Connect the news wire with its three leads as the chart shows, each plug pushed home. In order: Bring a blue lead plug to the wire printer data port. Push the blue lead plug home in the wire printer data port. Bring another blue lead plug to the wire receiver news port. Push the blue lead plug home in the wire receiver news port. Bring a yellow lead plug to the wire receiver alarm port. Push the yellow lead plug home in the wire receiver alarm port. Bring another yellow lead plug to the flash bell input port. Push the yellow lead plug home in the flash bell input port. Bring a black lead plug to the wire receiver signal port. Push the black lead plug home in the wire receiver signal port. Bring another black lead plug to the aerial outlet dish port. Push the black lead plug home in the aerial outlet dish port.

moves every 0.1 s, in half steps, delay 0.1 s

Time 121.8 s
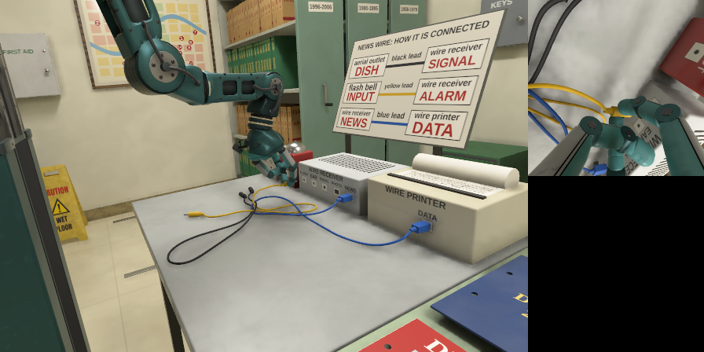C516 R507561451537592516583460538021t500530605i510506649m488507651e451488407

R503504520
hold
hold
hold
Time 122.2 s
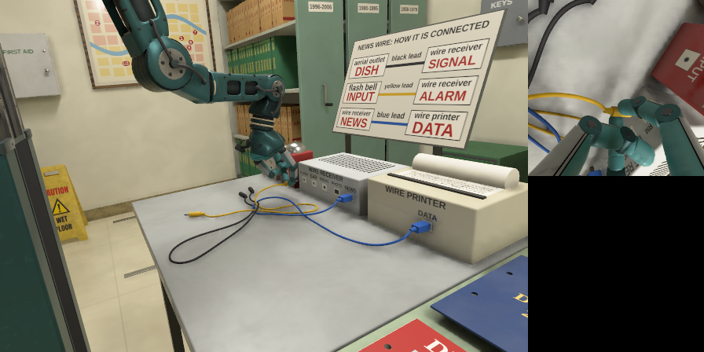C516 R508562454537591516584460537020t500529605i510506649m488507651e453487409

R501502499501504501500
R506502500501506501500
R509502503
R509500505
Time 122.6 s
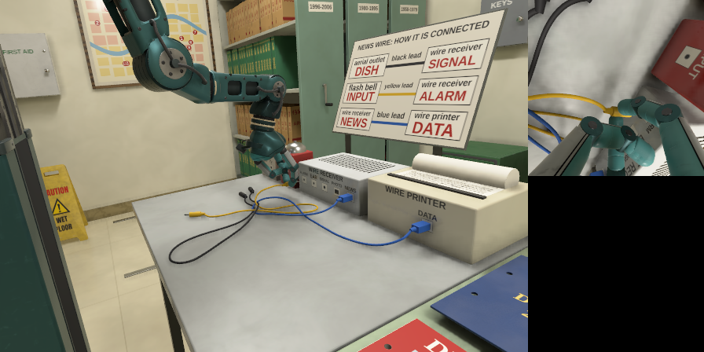C516 R508562454537592516585460535021t500530605i510506649m488507651e453487409

R520500511
R532498516
R526498514
R514500508
